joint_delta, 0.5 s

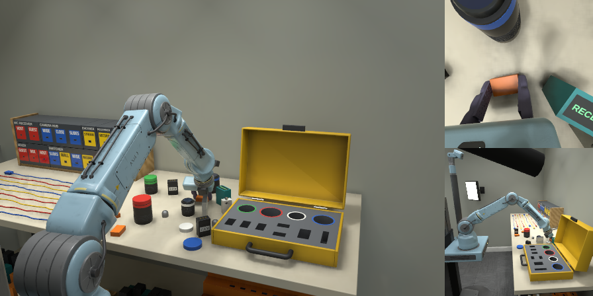R joints -7 55 -7 79 24 20 145, 767 47 17, 50 8 -86, 16 -99 0, 44. Torso joints 491. Base. Camera -336 -465 544, 89 37 -27, 38 -93 -2

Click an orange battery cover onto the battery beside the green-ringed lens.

R486481489492487535492491 B500500500
